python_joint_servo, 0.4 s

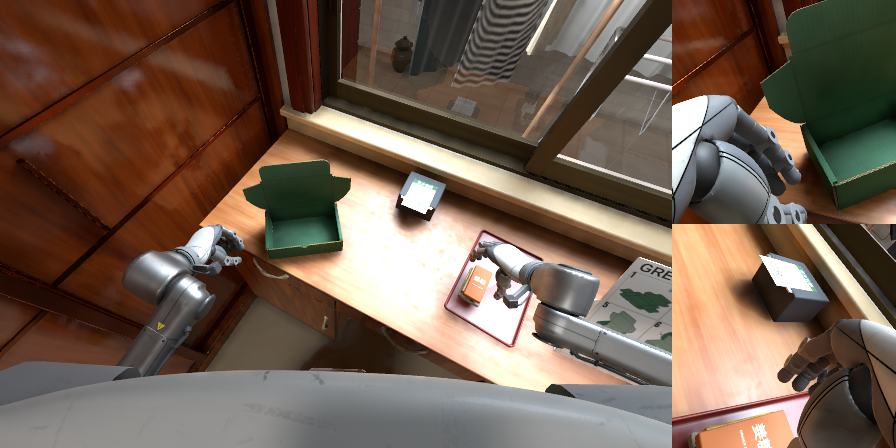R joints -4 66 -48 115 -1 -35 62, 429 -369 97, 3 -1 -100, 97 24 3, 90, tips 9 -7 133, 25 98 136, 7 100 135, -11 100 131. L joints -18 28 -20 128 6 -56 47, 439 257 154, 14 -33 -94, -98 -19 -8, 16, tips 16 -34 134, 25 -67 135, 7 -67 136, -11 -67 131. Torso joints 932. Base. Head 2 58. Camera 121 1 816, 53 2 -85, 4 -100 0
right.servo_j([-0.072, 1.160, -0.845, 2.014, -0.010, -0.606, 1.089])
right.gripper.move(0.090)
right.move_thumb(0.009, -0.007, 0.133)
right.move_index(0.025, 0.098, 0.136)
right.move_middle(0.007, 0.100, 0.135)
right.move_ring(-0.011, 0.100, 0.131)
left.servo_j([-0.308, 0.485, -0.354, 2.236, 0.108, -0.986, 0.827])
left.gripper.move(0.016)
left.move_thumb(0.016, -0.034, 0.134)
left.move_index(0.025, -0.067, 0.135)
left.move_middle(0.007, -0.067, 0.136)
left.move_ring(-0.011, -0.067, 0.131)
torso.move(0.932)
base.move(0.000, 0.000, 0.000)
head.move(0.035, 1.014)

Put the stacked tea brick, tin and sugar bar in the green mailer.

right.servo_j([0.334, 1.402, -1.319, 1.964, 0.284, -0.135, 0.678])
right.gripper.move(0.084)
right.move_thumb(0.010, -0.002, 0.133)
right.move_index(0.025, 0.097, 0.135)
right.move_middle(0.007, 0.097, 0.135)
right.move_ring(-0.011, 0.098, 0.131)
left.move_thumb(0.015, -0.034, 0.134)
